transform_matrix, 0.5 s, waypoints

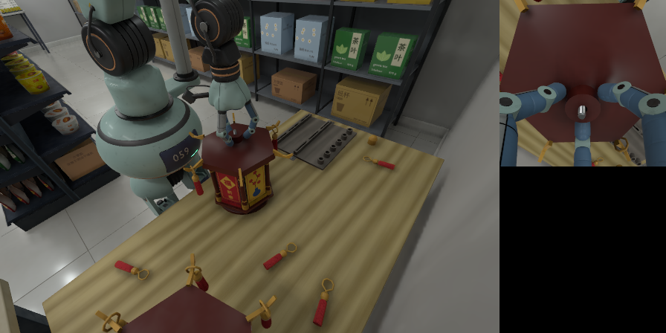R 284 48 223, 0 0 -100, -20 98 0, 39, tips 0 -28 146, 23 13 147, -24 14 147. Base. Camera 615 -297 562, -47 55 -69, 81 59 -8
matrix: -0.980 -0.200 -0.001 0.284 -0.200 0.980 -0.001 0.048 0.001 -0.001 -1.000 0.223; gripper: 0.039; thumb: 0.000 -0.028 0.146; index: 0.023 0.013 0.147; middle: -0.024 0.014 0.147
base: 0.000 0.000 0.000

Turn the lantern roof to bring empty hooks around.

matrix: -0.980 -0.200 0.000 0.284 -0.200 0.980 -0.001 0.047 0.001 -0.001 -1.000 0.223; gripper: 0.017; thumb: 0.000 -0.021 0.145; index: 0.013 0.007 0.144; middle: -0.015 0.009 0.144
